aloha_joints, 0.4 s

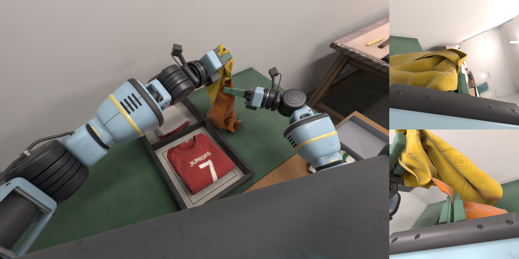R joints 33 30 -3 88 106 -53 -42, 578 -257 989, 61 79 -6, 68 -56 -47, 3. L joints 80 -4 -70 69 31 -16 79, 592 -242 1105, 52 -85 -8, -49 -38 79, 3. Torso joints 483. Base. Head -15 52. Camera 131 -19 1397, 59 -16 -79, -26 -97 0
[1.391, -0.067, -1.214, 1.208, 0.538, -0.277, 1.373, 0.03, 0.574, 0.521, -0.059, 1.528, 1.844, -0.925, -0.735, 0.02, 0.483, 0.000, 0.000, 0.000, -0.263, 0.909]

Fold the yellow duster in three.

[1.352, -0.080, -1.163, 1.204, 0.576, -0.271, 1.417, 0.02, 0.578, 0.537, -0.079, 1.540, 1.841, -0.903, -0.567, 0.01, 0.483, 0.000, 0.000, 0.000, -0.263, 0.909]
